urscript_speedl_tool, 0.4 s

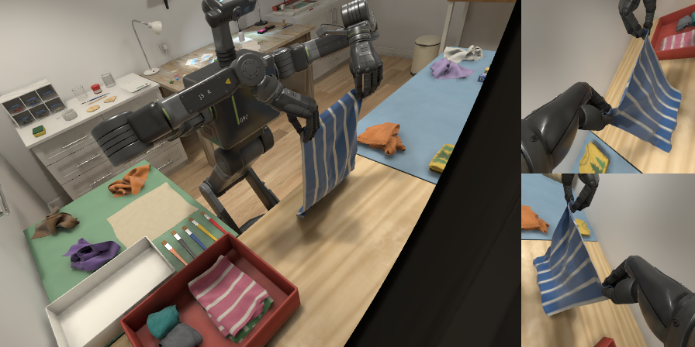R 42 439 659, 6 100 -1, 99 -6 -10, 0, tips 13 42 125, 20 51 126, 4 50 126, -13 47 122, -27 49 109. L 220 437 825, 0 100 -6, -3 6 100, 0, tips 13 -42 125, 19 -52 126, 4 -50 127, -12 -47 122, -27 -49 109. Base. Camera 1619, -11 64 76, 99 17 0

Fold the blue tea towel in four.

speedl(in_tool([-0.047, 0.050, 0.058, -0.04, 0.00, 0.06]), a=5) # right
rq_move(255) # right
set_thumb([0.000, 0.000, 0.000]) # right
set_index([0.000, 0.000, 0.000]) # right
set_middle([0.000, 0.000, 0.000]) # right
set_ring([0.000, 0.000, 0.000]) # right
set_little([0.000, 0.000, 0.000]) # right
speedl(in_tool([-0.047, -0.052, 0.059, 0.05, 0.00, -0.06]), a=5) # left
rq_move(255) # left
set_thumb([0.000, 0.000, 0.000]) # left
set_index([0.000, 0.000, 0.000]) # left
set_middle([0.000, 0.000, 0.000]) # left
set_ring([0.000, 0.000, 0.000]) # left
set_little([0.000, 0.000, 0.000]) # left
set_base([0.000, 0.000, 0.000])
